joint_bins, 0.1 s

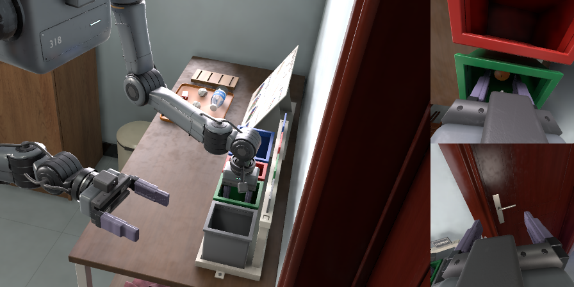R joints -33 19 -12 135 21 -12 6, 438 -246 1168, 100 0 -4, 0 -100 0, 94. L joints 8 -1 -13 82 21 -90 96, 466 177 872, 0 0 -100, 97 24 0, 51. Torso joints 601. Base. Camera 775 -765 1797, -31 74 -59, 89 44 9

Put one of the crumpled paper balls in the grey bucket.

128 128 128 128 128 128 128 255 129 132 124 138 130 117 130 139 128 128 128 128
